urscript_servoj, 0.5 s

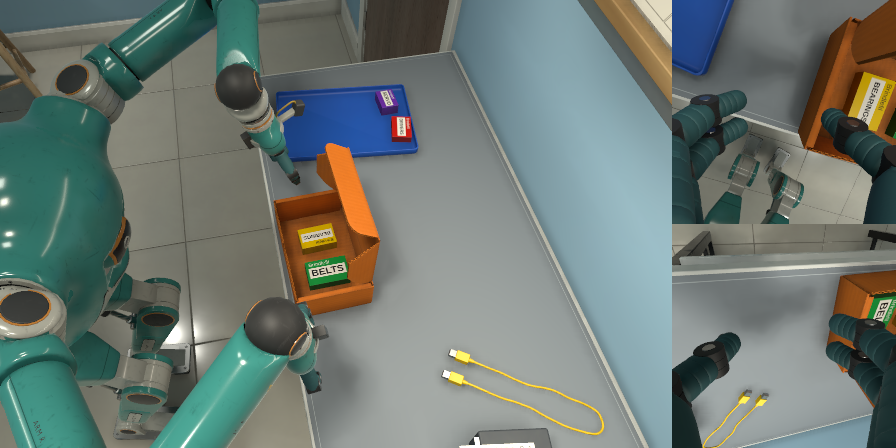R joints 102 88 -44 110 108 -91 -52, 505 -246 133, 14 26 -96, -23 95 22, 66, tips 0 -42 145, 12 41 147, -12 40 147. L joints 133 67 -73 123 -83 97 21, 465 135 123, 27 11 -96, 44 -90 2, 56, tips 0 37 146, 12 -35 147, -12 -36 147. Torso joints 314. Base. Camera 524 -587 991, 3 56 -83, 100 -4 1
servoj([1.7864, 1.5341, -0.7697, 1.9112, 1.8801, -1.5867, -0.8990]) # right
rq_move(123) # right
set_thumb([0.000, -0.042, 0.145]) # right
set_index([0.012, 0.041, 0.147]) # right
set_middle([-0.012, 0.040, 0.147]) # right
servoj([2.3261, 1.1765, -1.2825, 2.1387, -1.4558, 1.7009, 0.3612]) # left
rq_move(142) # left
set_thumb([0.000, 0.037, 0.146]) # left
set_index([0.012, -0.035, 0.147]) # left
set_middle([-0.012, -0.036, 0.147]) # left
set_torso([0.314])
set_base([0.000, 0.000, 0.0000])

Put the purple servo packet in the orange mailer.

servoj([1.7869, 1.5333, -0.7702, 1.9112, 1.8794, -1.5879, -0.8983]) # right
rq_move(121) # right
set_thumb([0.000, -0.042, 0.146]) # right
servoj([2.2553, 1.3313, -1.2991, 1.9753, -1.4477, 1.7534, 0.3851]) # left
set_index([0.012, -0.036, 0.147]) # left
set_middle([-0.012, -0.037, 0.147]) # left
set_base([0.000, 0.000, 0.0001])
